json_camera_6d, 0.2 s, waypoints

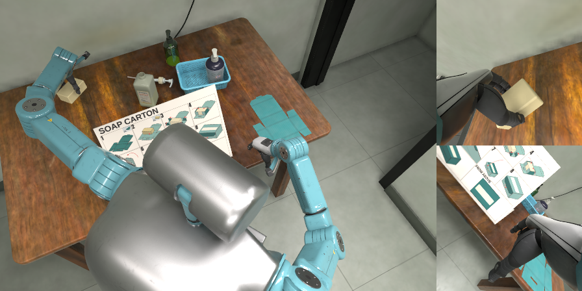R 147 46 1143, 0 51 86, -59 -70 41, 67, tips 15 -9 124, 15 103 125, 6 43 75. L -586 -224 1254, 7 54 84, 91 31 -28, 53, tips 15 -9 125, 21 -77 125, 5 -77 125. Base. Camera 1083, -1 -52 -86
{"right": {"position": [0.147, 0.046, 1.143], "rotation": [-0.810, 0.506, -0.297, -0.587, -0.698, 0.411], "gripper": 0.067, "thumb": [0.015, -0.009, 0.124], "index": [0.015, 0.103, 0.125], "middle": [0.006, 0.043, 0.075]}, "left": {"position": [-0.586, -0.224, 1.254], "rotation": [0.409, -0.785, 0.465, 0.909, 0.311, -0.276], "gripper": 0.053, "thumb": [0.015, -0.009, 0.125], "index": [0.021, -0.077, 0.125], "middle": [0.005, -0.077, 0.125]}, "base": [0.000, 0.000, 0.000]}

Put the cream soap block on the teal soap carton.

{"right": {"position": [0.148, 0.046, 1.143], "rotation": [-0.810, 0.506, -0.297, -0.587, -0.698, 0.410], "gripper": 0.068, "thumb": [0.015, -0.009, 0.124], "index": [0.015, 0.102, 0.125], "middle": [0.006, 0.044, 0.075]}, "left": {"position": [-0.585, -0.225, 1.254], "rotation": [0.409, -0.784, 0.466, 0.910, 0.311, -0.275], "gripper": 0.039, "thumb": [0.017, -0.040, 0.120], "index": [0.020, -0.057, 0.120], "middle": [0.004, -0.066, 0.122]}, "base": [0.009, -0.035, 0.061]}
